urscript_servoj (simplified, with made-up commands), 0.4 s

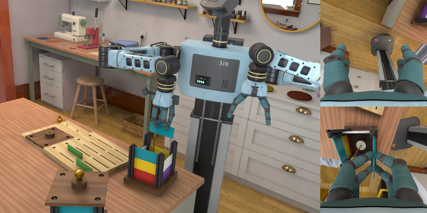R joints 94 41 -85 110 -84 96 79, 432 -124 206, 0 0 -100, -99 17 0, 0, tips 19 -6 131, 19 8 131, -19 7 132, -19 -7 131. L joints 100 53 -77 123 -73 105 -18, 370 169 277, 0 0 -100, 0 -100 0, 112, tips 19 66 131, 19 -66 131, -19 -66 131, -19 66 131. Torso joints 726. Base. Camera 1513 147 712, -90 -24 -36, -28 96 8
right: servoj([1.6479, 0.7232, -1.4902, 1.9188, -1.4740, 1.6700, 1.3744])
right: rq_move(255)
right: set_thumb([0.019, -0.006, 0.131])
right: set_index([0.019, 0.008, 0.131])
right: set_middle([-0.019, 0.007, 0.132])
right: set_ring([-0.019, -0.007, 0.131])
left: servoj([1.7530, 0.9289, -1.3393, 2.1382, -1.2690, 1.8252, -0.3100])
left: rq_move(0)
left: set_thumb([0.019, 0.066, 0.131])
left: set_index([0.019, -0.066, 0.131])
left: set_middle([-0.019, -0.066, 0.131])
left: set_ring([-0.019, 0.066, 0.131])
set_torso([0.726])
set_base([0.000, 0.000, 0.0000])

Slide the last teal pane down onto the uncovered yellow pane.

right: servoj([1.6153, 0.7264, -1.5152, 1.9302, -1.5186, 1.6381, 1.3694])
right: set_thumb([0.019, 0.013, 0.120])
right: set_index([0.019, -0.022, 0.111])
right: set_middle([-0.019, -0.025, 0.110])
right: set_ring([-0.019, 0.022, 0.111])
